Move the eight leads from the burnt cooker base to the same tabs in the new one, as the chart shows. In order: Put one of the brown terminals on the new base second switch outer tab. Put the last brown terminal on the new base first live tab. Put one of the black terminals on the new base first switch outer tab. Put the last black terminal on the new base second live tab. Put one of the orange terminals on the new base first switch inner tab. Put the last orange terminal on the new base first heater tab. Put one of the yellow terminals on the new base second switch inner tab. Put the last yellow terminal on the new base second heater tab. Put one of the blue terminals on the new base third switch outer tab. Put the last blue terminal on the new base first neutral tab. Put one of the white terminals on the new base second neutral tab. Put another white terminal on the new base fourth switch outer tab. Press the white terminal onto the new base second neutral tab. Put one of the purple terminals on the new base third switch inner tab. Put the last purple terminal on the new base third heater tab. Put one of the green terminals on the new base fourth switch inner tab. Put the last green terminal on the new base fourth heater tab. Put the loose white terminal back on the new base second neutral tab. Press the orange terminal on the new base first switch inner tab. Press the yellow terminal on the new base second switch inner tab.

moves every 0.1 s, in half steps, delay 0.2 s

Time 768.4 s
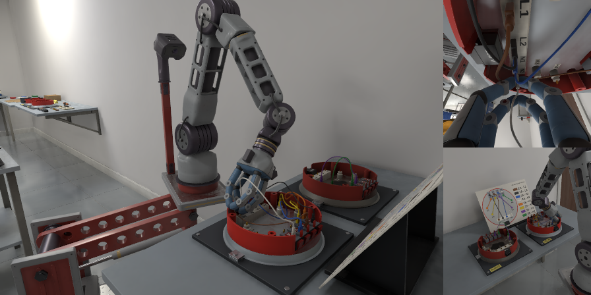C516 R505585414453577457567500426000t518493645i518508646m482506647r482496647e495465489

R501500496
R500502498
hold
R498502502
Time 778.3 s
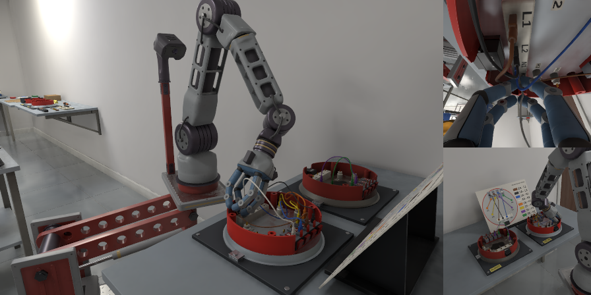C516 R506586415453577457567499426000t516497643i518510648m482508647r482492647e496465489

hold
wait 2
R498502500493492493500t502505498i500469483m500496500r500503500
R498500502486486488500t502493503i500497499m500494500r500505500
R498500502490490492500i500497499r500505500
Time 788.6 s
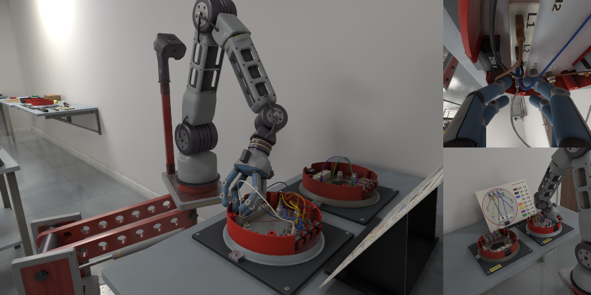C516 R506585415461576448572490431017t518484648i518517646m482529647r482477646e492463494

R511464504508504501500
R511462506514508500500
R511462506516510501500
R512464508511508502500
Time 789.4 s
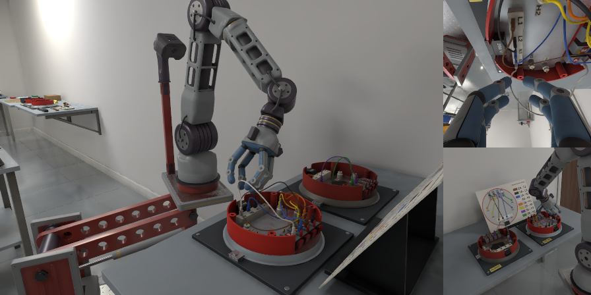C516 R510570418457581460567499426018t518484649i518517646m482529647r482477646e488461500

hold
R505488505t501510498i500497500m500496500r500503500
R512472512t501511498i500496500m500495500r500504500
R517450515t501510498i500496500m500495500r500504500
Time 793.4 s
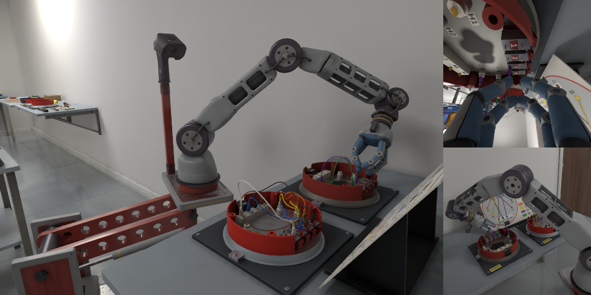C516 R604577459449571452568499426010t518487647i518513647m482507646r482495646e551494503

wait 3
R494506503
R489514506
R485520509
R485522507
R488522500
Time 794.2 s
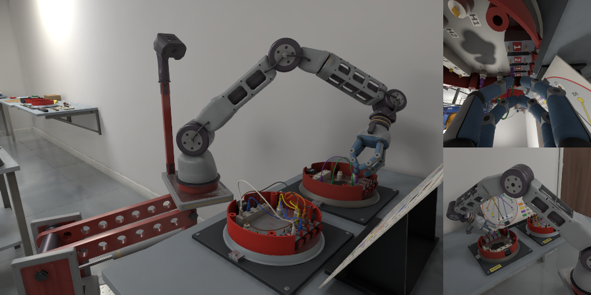C516 R602580460449571452568499426010t518487647i518513647m482507646r482495646e550493504

R489520494
R490516492
R495512493
hold
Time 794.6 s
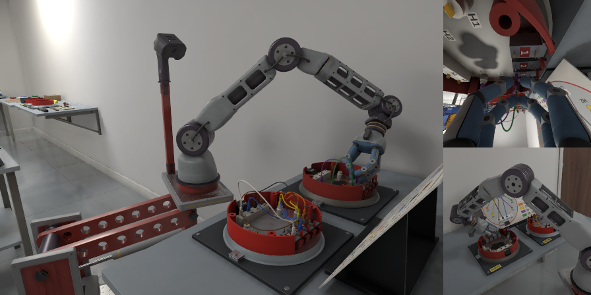C516 R600584459449571452568499426010t518487647i518513647m482507646r482495646e550493503

R498504498i500501500m500495498r500504499
R498504498i500503500
Ri500504500
R498504498i500506501
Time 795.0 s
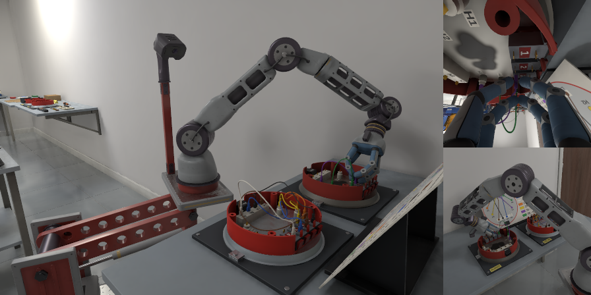C516 R600584459449572452568499426008t518487647i518511646m482508646r482495646e550493503

R498506498i500507502
R497508496i500508503
Ri500509503
Ri500509503
Ri500509503
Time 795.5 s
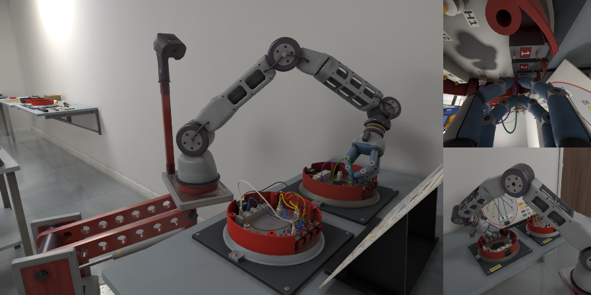C516 R599584459450572452568498427009t518487647i518512646m482508647r482496646e550493503

Ri500509503
hold
R497510496
R497512494i500508502
Ri500507501
hold
Ri500507501
hold
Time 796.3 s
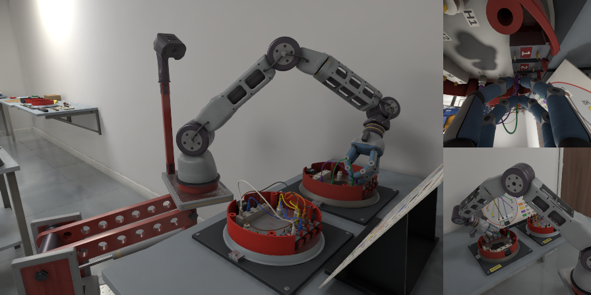C516 R599585459450572452568498427009t518487647i518512646m482508647r482496646e549493503

Rt500505500i500503502
Ri500497502
Ri500492501
Rt500504500
Rt500507498i500491500
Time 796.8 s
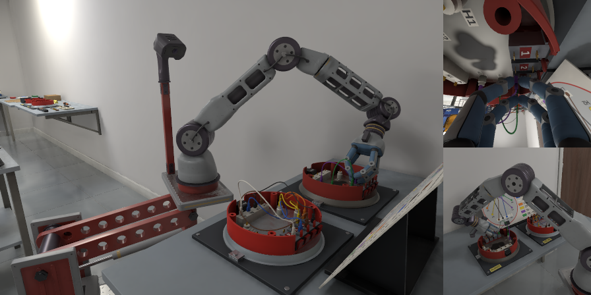C516 R599585458450572452568498427004t518489648i518509647m482508647r482496646e550493503

Rt500510496i500492498
Rt500512494i500493497
Rt500514493i500496497
Rt500516491i500499497
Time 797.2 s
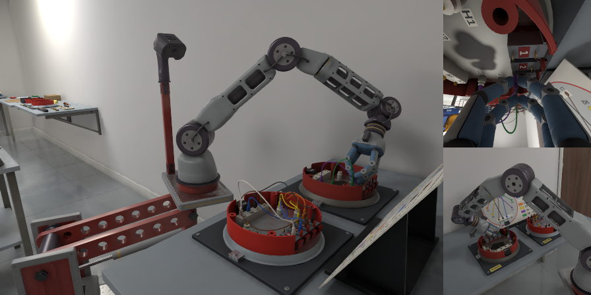C516 R599585458450572452568498426002t518490648i518507648m482508647r482495646e550493503

Rt500517491i500500498
Rt500517491i500498497
Ri500496498
Ri500493499
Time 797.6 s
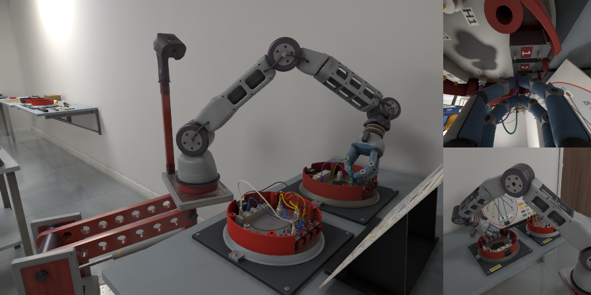C516 R599585459449571452568499426002t518493646i518510646m482508647r482496646e550493503

Rt500498501i500502501m500498500r500500501
Rm500495500r500503501
hold
Rm500493499r500504500
Rm500491498
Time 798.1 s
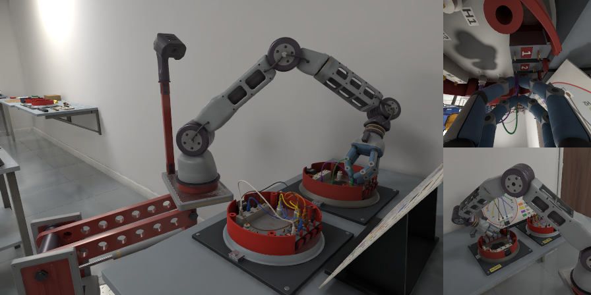C516 R599585458449571452568499426003t518490647i518509645m482509648r482496647e550493503

Rt500517491i500480490m500473485r500523486
Rt500532479i500461472m500455464r500542465
Rt500541467i500450453m500446442r500551444
Ri500452454
Rr500550446
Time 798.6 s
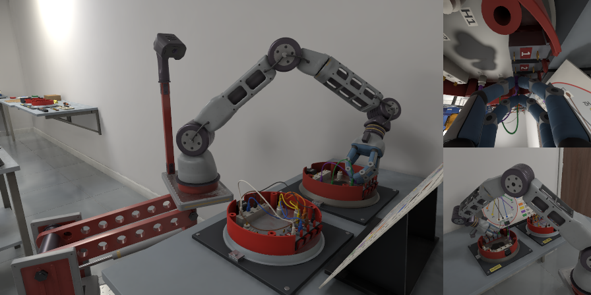C516 R599585458449571452568499426000t518492646i518507644m482507648r482498646e550494503

Ri500452455m500447444
Rt500539469
hold
hold
Rm500467477r500530479
Rm500501499r500494501
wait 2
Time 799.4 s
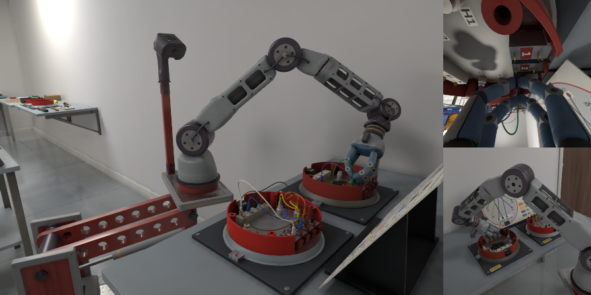C516 R599585458449571452568499426000t518493645i518507644m482507648r482498646e550494503

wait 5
R500500500
R500496500
R502492500
R502490500
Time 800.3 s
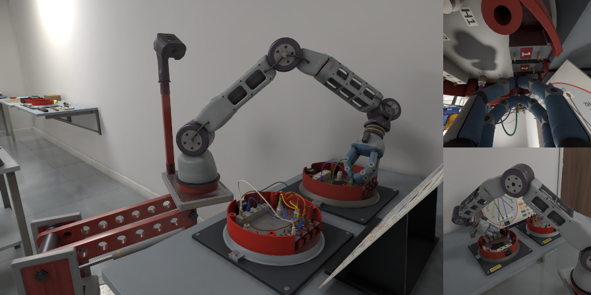C516 R599585458449571452568499426000t518493645i518507644m482509647r482495645e550493503

R502488502
R502486502
R502484502
R502482502
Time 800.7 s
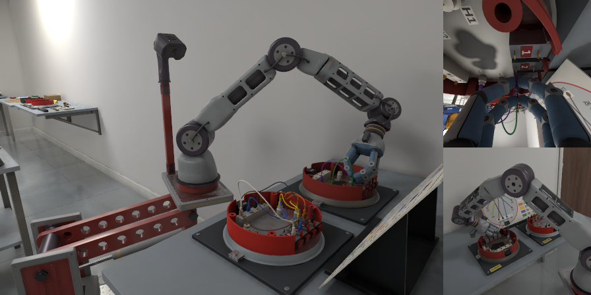C516 R599584458449571452568499426000t518493645i518507644m482509647r482494646e550493503

R502482502
R500486500
hold
hold
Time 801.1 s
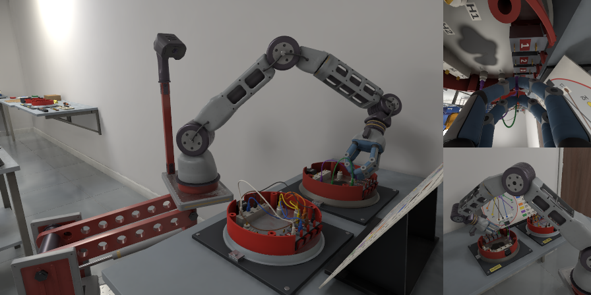C516 R599581459449571452568499426000t518493645i518507644m482508647r482493646e548492503

hold
R498474498502500498500
R496448499505500493500
R488428502512500486500
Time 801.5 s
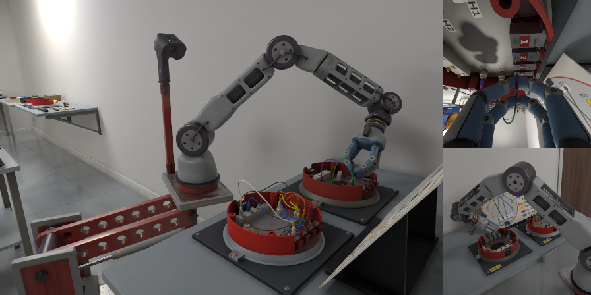C516 R599580459449572452568499426000t518493645i518507644m482508647r482493646e547491503

R479422506519500480500
R462428513524500475500
R445448520526500475500
R433474524526500473500
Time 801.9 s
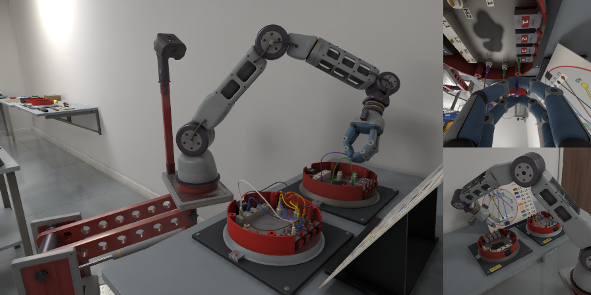C516 R596565459458582461568499426000t518493645i518507644m482508647r482493646e532478503

R429504525526500473500
R437534521526500473500
R452558514526502473500
R471570509523502478500
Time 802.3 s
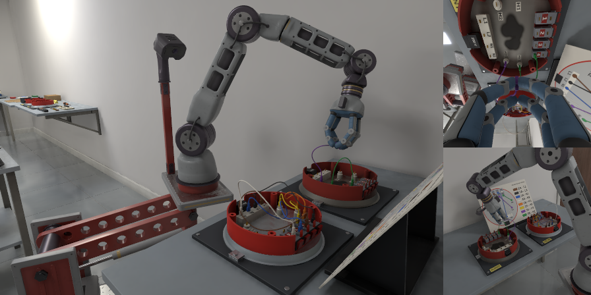C516 R582562465476595478568500427000t518493645i518507644m482508647r482493646e511467505

R484572503517500483500
R494564501512500488500
R498546498
R500526500502500498500
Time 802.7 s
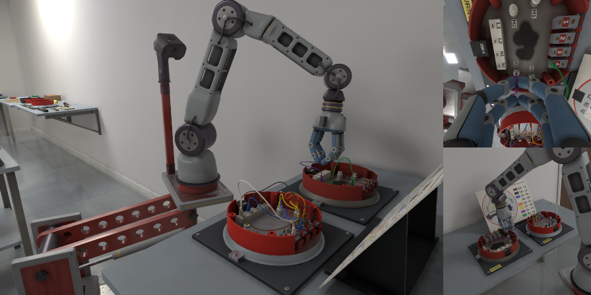C516 R576577467491599493568501426000t518493645i518507644m482508647r482493646e508466502

hold
hold
hold
Rm500505500r500496500
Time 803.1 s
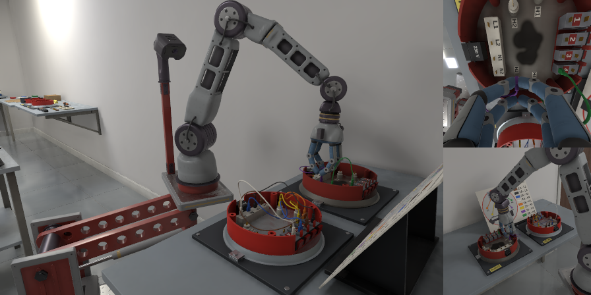C516 R577582467493600494567500426000t518493645i518507644m482508647r482493646e509466502

hold
hold
hold
hold
hold
